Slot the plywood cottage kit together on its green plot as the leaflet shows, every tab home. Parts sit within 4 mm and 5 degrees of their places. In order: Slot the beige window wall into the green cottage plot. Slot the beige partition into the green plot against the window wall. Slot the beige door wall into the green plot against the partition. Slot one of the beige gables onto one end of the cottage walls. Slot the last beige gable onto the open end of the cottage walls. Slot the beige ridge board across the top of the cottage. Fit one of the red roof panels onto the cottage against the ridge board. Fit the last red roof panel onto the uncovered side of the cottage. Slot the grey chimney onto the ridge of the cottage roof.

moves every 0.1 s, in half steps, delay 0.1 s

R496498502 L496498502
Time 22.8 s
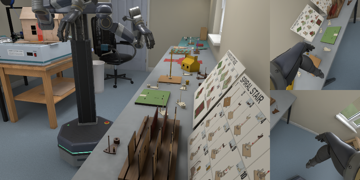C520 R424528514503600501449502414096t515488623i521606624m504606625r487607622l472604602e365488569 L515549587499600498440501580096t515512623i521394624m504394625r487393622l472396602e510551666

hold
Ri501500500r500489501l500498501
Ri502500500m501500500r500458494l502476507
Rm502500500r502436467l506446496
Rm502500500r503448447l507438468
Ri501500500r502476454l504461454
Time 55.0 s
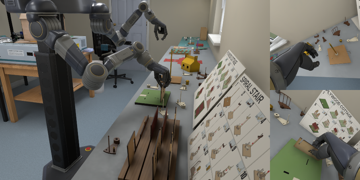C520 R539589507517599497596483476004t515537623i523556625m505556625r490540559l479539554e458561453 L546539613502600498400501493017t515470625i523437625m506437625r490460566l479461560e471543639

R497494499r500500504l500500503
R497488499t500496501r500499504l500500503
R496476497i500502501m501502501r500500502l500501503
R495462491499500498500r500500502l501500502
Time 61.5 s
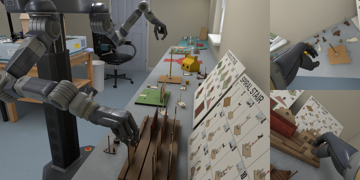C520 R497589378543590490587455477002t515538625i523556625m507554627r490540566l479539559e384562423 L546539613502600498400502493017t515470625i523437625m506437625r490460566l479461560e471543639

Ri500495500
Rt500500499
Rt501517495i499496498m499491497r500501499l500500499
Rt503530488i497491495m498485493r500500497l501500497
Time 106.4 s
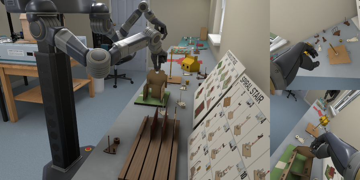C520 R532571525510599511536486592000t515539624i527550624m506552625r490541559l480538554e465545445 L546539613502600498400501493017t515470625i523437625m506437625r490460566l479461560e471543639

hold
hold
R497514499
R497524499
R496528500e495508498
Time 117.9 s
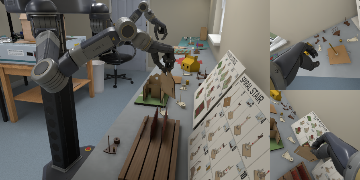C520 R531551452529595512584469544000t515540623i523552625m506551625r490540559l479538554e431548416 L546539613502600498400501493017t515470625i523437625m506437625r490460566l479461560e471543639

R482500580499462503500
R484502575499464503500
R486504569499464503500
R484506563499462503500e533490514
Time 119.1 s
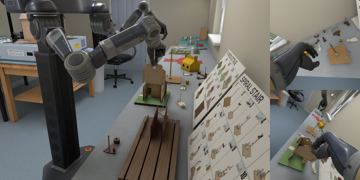C520 R523556494506597524526476593000t515540623i523552625m506551625r490540559l479538554e453545429 L546539613502600498400501493017t515470625i523437625m506437625r490460566l479461560e471543639

R496510505
R497506499500500500500
hold
hold
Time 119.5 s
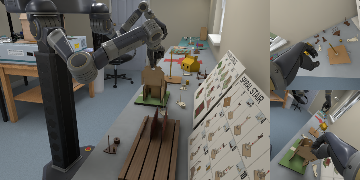C520 R523559495505597524524476594000t515540623i523552625m506551625r490540559l479538554e453546430 L546539613502600498400501493017t515470625i523437625m506437625r490460566l479461560e471543639

R498500496
R497502495
R498504496
R497504499
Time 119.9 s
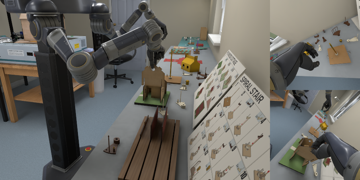C520 R523559495505597524524476594000t515540623i523552625m506551625r490540559l479538554e453546429 L546539613502600498400501493017t515470625i523437625m506437625r490460566l479461560e471543639

R497510499e499498498
R497518499
R496522497
R496522497
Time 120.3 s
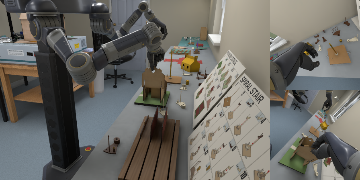C520 R523562495505597524524476594000t515540623i523552625m506551625r490540559l479538554e452547429 L546539613502600498400501493017t515470625i523437625m506437625r490460566l479461560e471543639

R497524499
R497526499
R497526499
R497526499
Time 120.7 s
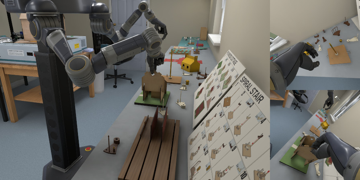C520 R523567495505597524524476594000t515540623i523552625m506551625r490540559l479538554e451550430 L546539613502600498400501493017t515470625i523437625m506437625r490460566l479461560e471543639

R497524499
R497524499
R497516499
hold
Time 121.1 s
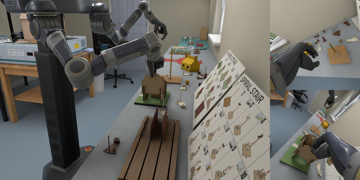C520 R523570495506597524524475594000t515540623i523552625m506551625r490540559l479538554e450551431 L546539613502600498400502493017t515470625i523437625m506437625r490460566l479461560e471543639

hold
hold
R499500498
R499490498
R497482499
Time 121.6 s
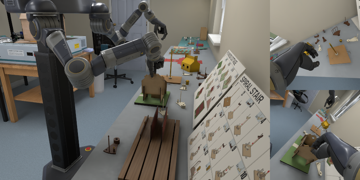C520 R523570495505597523524476594000t515540623i523552625m506551625r490540559l479538554e450551431 L546539613502600498400501493017t515470625i523437625m506437625r490460566l479461560e471543639

R496474500
R496470500e508480493
R496470500
R496470497500500500500
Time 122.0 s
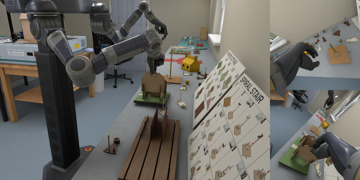C520 R523565495505597523524476594000t515540623i523552625m506552625r490540559l479538554e451548429 L546539613502600498400501493017t515470625i523437625m506437625r490460566l479461560e471543639

R497472499
R499472498
R497474499
R496482500
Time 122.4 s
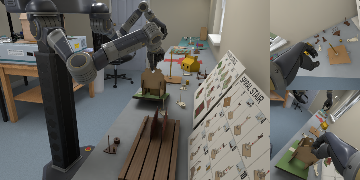C520 R523560495505597523524477594000t516540623i523553625m506552625r490540559l479538554e453545429 L546539613502600498400501493017t515470625i523437625m506437625r490460566l479461560e471543639

hold
hold
hold
hold
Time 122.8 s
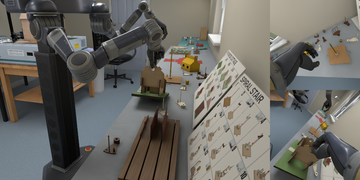C520 R523559495505597523524477594000t516541623i523553625m506552625r490540559l479538554e453545429 L546539613502600498400501493017t515470625i523437625m506437625r490460566l479461560e471543639

hold
hold
hold
hold
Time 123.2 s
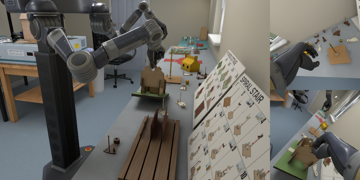C520 R523559495505597523524477594000t516541623i523553625m506552625r490540559l479538554e453545429 L546539613502600498400501493017t515470625i523437625m506437625r490460566l479461560e471543639

R496496497502500499500
R498494496505500497500
R498492496511500496500
R497492495518498495500
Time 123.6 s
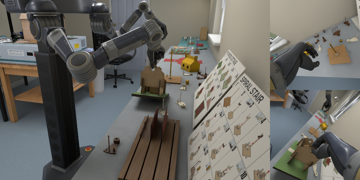C520 R523559495506597525523474594000t516541623i523553625m506552625r490540559l479538554e452547429 L546539613502600498400501493017t515470625i523437625m506437625r490460566l479461560e471543639

R499494494523498492500
R499498494523500492500
R497500495518500495500
R496502497510500497500
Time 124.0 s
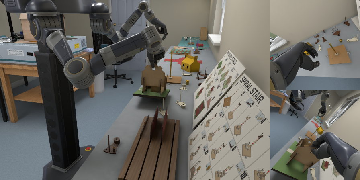C520 R524558494510591540521459589000t516541623i523553625m506552625r490540559l479538554e448553430 L546539613502600498400501493017t515470625i523437625m506437625r490460566l479461560e471543639

R497502499506500499500
hold
hold
hold
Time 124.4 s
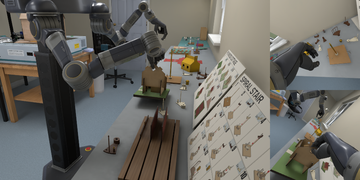C520 R524559494511590543521456587000t516541623i523553625m506552626r490540559l479538554e448554431 L546539613502600498400501493017t515470625i523437625m506437625r490460566l479461560e471543639

hold
R496496500505498497500
R496496500510498497500
hold
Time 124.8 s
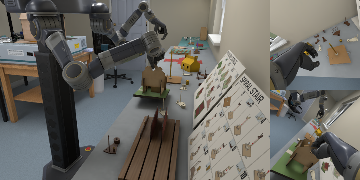C520 R524559495511589544520454587000t516541622i523553625m506552626r490540559l479538554e447555431 L546539613502600498400501493017t515470625i523437625m506437625r490460566l479461560e471543639

hold
hold
hold
hold
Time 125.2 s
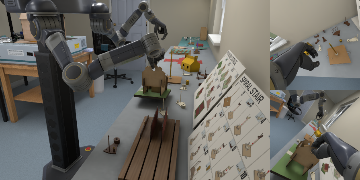C520 R524559495511588546520453586000t516541622i523553625m506552626r490540559l479538554e447555431 L546539613502600498400501493017t515470625i523437625m506437625r490460566l479461560e471543639

hold
R496496497508498498500
R497496495512496498500
R497496495514496497500
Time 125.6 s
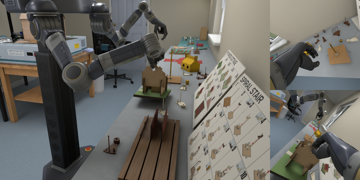C520 R524559495511587549518450585000t516541622i523553625m506553626r490540559l479538554e447556432 L546539613502600498400501493017t515470625i523437625m506437625r490460566l479461560e471543639

R495496496514496497500
hold
hold
hold
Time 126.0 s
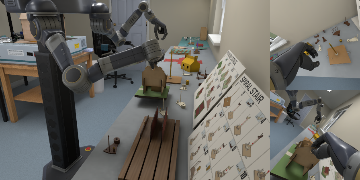C520 R524559494511583555516444581000t516541622i523554626m506552626r490540559l479538554e446558433 L546539613502600498400501493017t515470625i523437625m506437625r490460566l479461560e471543639

hold
hold
hold
hold
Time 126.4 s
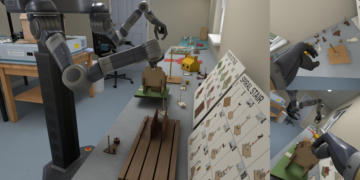C520 R524559494511583554516444582000t516541622i523554626m506553626r490540559l479538554e446558433 L546539613502600498400501493017t515470625i523437625m506437625r490460566l479461560e471543639

R497496499503502501500
R498498501504504503500e498498496
R496500502
R496502500
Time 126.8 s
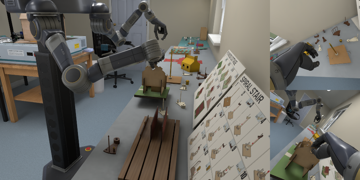C520 R524559495511583555518444581000t516541622i523554626m506553626r490540559l479538554e446558433 L546539613502600498400501493017t515470625i523437625m506437625r490460566l479461560e471543639

R496508497
R496516497
R497518499
R497518499
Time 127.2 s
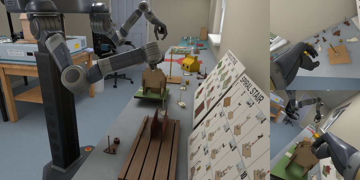C520 R524562495511583555518444581000t516541622i523554626m506553626r490540559l479538554e445559433 L546539613502600498400501493017t515470625i523437625m506437625r490460566l479461560e471543639

R497518499
R496520497
R496520497
R497518499
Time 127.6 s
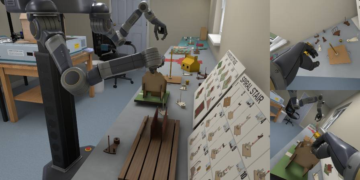C520 R524567495511583555518444581000t516541622i523554626m506553626r490540559l479538554e444562435 L546539613502600498400501493017t515470625i523437625m506437625r490460566l479461560e471543639

R496518500
R497518499
R497514499
hold
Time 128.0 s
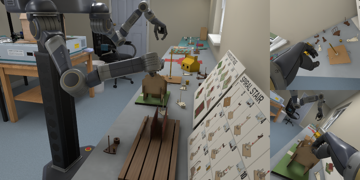C520 R524571494512582556518443580000t516542622i523553625m506553626r490540559l479538554e443563435 L546539613502600498400502493017t515470625i523437625m506437625r490460566l479461560e471543639

hold
R498496501
R498486501
R498478501
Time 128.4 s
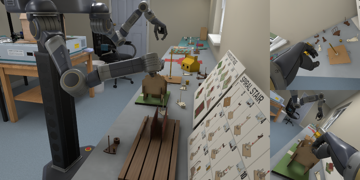C520 R524570495511583555518444581000t516542622i523553625m506553626r490540559l479538554e444562435 L546539613502600498400501493017t515470625i523437625m506437625r490460566l479461560e471543639

R496472500e506486490
R495470498
R495470496
R496472497
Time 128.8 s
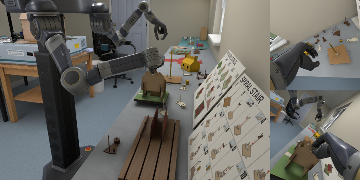C520 R524565495511583555518444581000t516542622i523554626m506553626r490540559l479538554e445560433 L546539613502600498400501493017t515470625i523437625m506437625r490460566l479461560e471543639

R497472499
R497474499
R497476499
R497482499
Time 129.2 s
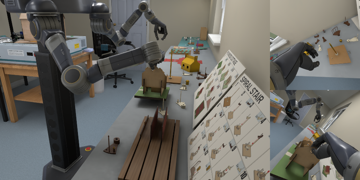C520 R524560495511583555518444581000t516542622i523555626m506553626r490540559l479538554e446558433 L546539613502600498400501493017t515470625i523437625m506437625r490460566l479461560e471543639

hold
hold
hold
hold
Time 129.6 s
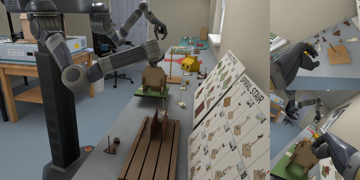C520 R524559495511583555518444581000t516542622i523555626m506553626r490540559l479538554e446558433 L546539613502600498400501493017t515470625i523437625m506437625r490460566l479461560e471543639

hold
hold
hold
R495498498507502496500
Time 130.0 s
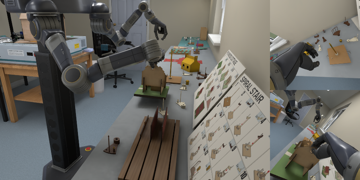C520 R524559495511583555518444581000t516542622i523555626m506553626r490540559l479538554e446558433 L546539613502600498400501493017t515470625i523437625m506437625r490460566l479461560e471543639

R494498497511506494500
hold
R496494497504502498500
hold
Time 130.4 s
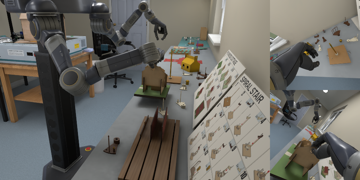C520 R524559495515580558519440578000t516542622i523555626m506553626r490540559l479538554e444561433 L546539613502600498400501493017t515470625i523437625m506437625r490460566l479461560e471543639

hold
hold
hold
hold
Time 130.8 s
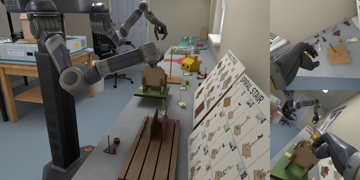C520 R524559495515580558519440578000t516542622i523555626m506553626r490540559l479538554e444561433 L546539613502600498400501493017t515470625i523437625m506437625r490460566l479461560e471543639

hold
hold
R497500499505500497500
R498502501
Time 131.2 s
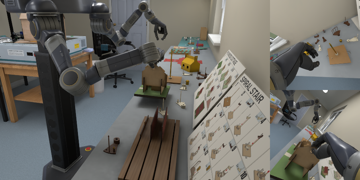C520 R524559495515579559519439577000t516542622i523555626m506553626r490540559l479538554e443561434 L546539613502600498400501493017t515470625i523437625m506437625r490460566l479461560e471543639

R498500501504500498500
R497500499
R495508498
R495516498
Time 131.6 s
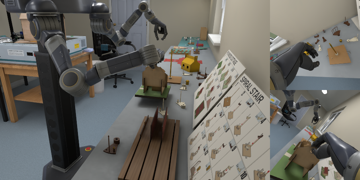C520 R524561495516579559518439577000t516542622i523555626m506553626r490540559l479538554e443562434 L546539613502600498400501493017t515470625i523437625m506437625r490460566l479461560e471543639

R497518499
R497520499
R497520499
R496518497
